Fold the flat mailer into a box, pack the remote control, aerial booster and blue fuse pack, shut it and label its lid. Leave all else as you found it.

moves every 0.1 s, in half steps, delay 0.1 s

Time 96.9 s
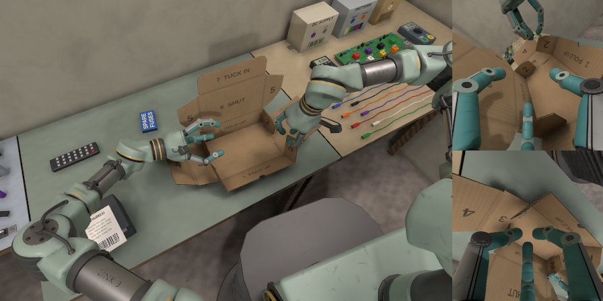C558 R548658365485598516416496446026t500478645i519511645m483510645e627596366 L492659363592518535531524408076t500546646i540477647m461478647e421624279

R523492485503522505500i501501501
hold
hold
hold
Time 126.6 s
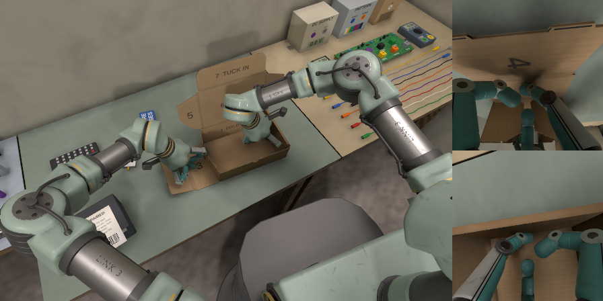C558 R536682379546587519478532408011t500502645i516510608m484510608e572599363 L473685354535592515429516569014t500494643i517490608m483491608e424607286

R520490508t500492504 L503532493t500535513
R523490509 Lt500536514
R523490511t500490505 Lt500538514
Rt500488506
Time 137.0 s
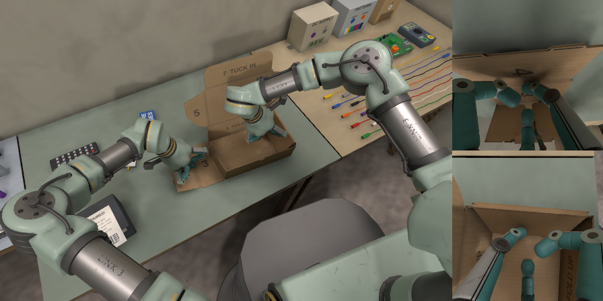C558 R537675379546587519506519402016t500490651i516510608m484510608e572592361 L474685354535592515429516569011t500497644i517490608m483491608e424607286

R497494503477456491500t500505497
R497496503477458491500t500506497
R497496503479462490500t500507496
R496496501482470494500t500507497
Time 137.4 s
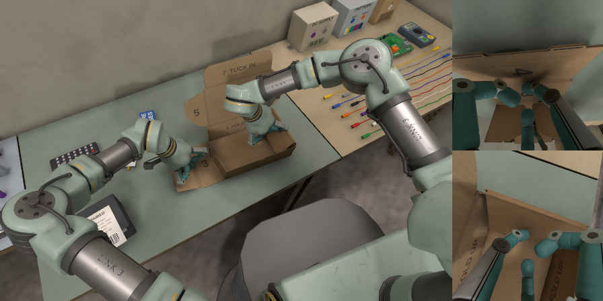C558 R536674380546587519529506405012t500496648i516510608m484510608e571591360 L474685354535592515429516569011t500497644i517490608m483491608e424607286

R498498500487478495500t500506497
R498498500493486497500t500504498
hold
Lt500537513
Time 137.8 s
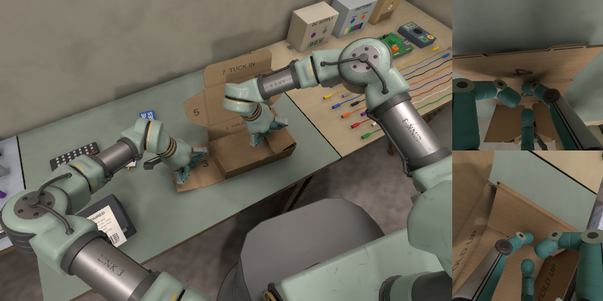C558 R536674380546587519540499408011t500503645i516510608m484510608e570590360 L474685354536592515429516569011t500497644i517490608m483491608e424607286

Rt500499501
hold
Rt500498501
Rt500497502
hold
R500502502t500497502
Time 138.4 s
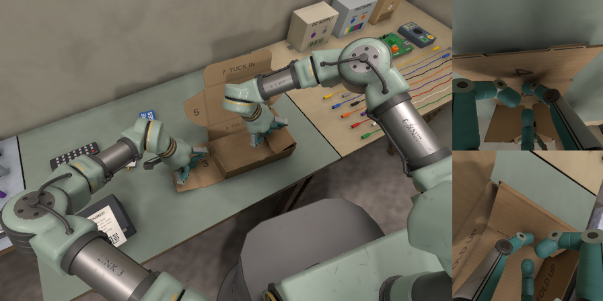C558 R536674380546587519541499409011t500502645i516510608m484510608e570590360 L474685354535592515429516569011t500497644i517490608m483491608e424607286

Rt500497502
Rt500497502
Rt500496502
hold
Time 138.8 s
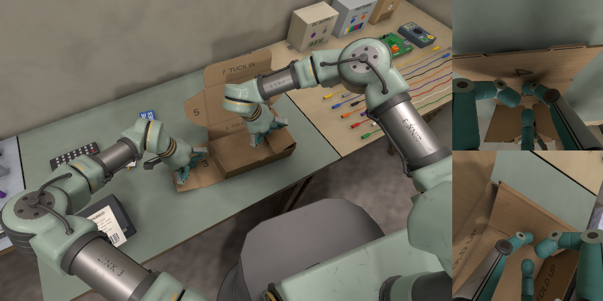C558 R536674380546587519541499409010t500501646i516510608m484510608e570590360 L474685354536592515429516569011t500497644i517490608m483491608e424607286

hold
hold
L496520493
L496506493
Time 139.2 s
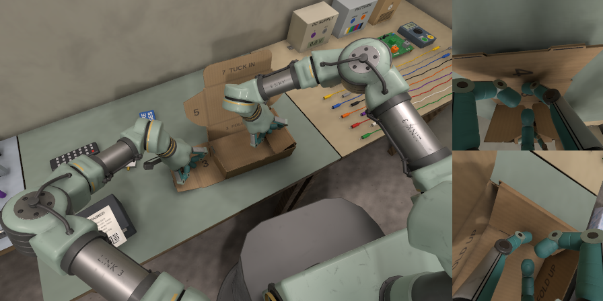C558 R536674380546587519541499409009t500500647i516510608m484510608e570590360 L474685354536592515429516569011t500497644i517490608m483491608e424607286

L496488493
L497472497497498505500
Rt500498500 L503460503498496509500t500533510e511462512
Rt500499500 L516452507494496511500t500527506
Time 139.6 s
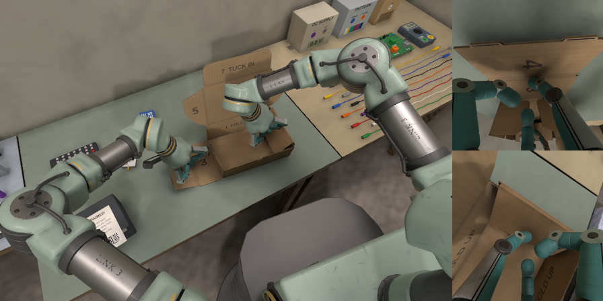C558 R535674380546587519541499409010t500499647i516510608m484510608e570590360 L474681354534593514429516568022t500519654i517490608m483491608e424604286

L531442510491494516500t500516503
L544430513490494519500t500493499
L555420516489492523500t500476494
Rt500500501 L559416518487490525500t500474493
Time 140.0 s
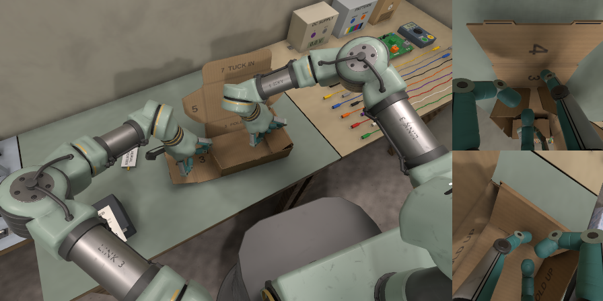C558 R535674380546587519541499409010t500499647i516510608m484510608e570590360 L479672356525596510425513565025t500524656i517490608m483491608e430595292

L553424517489492525500t500482494
L542440513490492521500t500487495
L526462508t500491496
Rt500500499
